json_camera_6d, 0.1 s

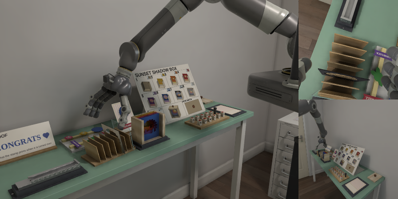R -168 71 1085, -36 93 -6, -80 -28 52, 132, tips 0 -79 176, 30 77 178, 0 76 178, -30 77 178. Camera 538, -1 -96 -29
{"arm": {"position": [-0.168, 0.071, 1.085], "rotation": [-0.470, -0.241, -0.849, -0.805, -0.277, 0.525], "gripper": 0.132, "thumb": [0.000, -0.079, 0.176], "index": [0.030, 0.077, 0.178], "middle": [0.000, 0.076, 0.178], "ring": [-0.030, 0.077, 0.178]}}

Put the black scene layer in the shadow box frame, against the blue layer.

{"arm": {"position": [-0.166, 0.082, 1.090], "rotation": [-0.471, -0.241, -0.849, -0.804, -0.278, 0.525], "gripper": 0.124, "thumb": [0.000, -0.075, 0.176], "index": [0.030, 0.073, 0.178], "middle": [0.000, 0.073, 0.178], "ring": [-0.030, 0.072, 0.178]}}
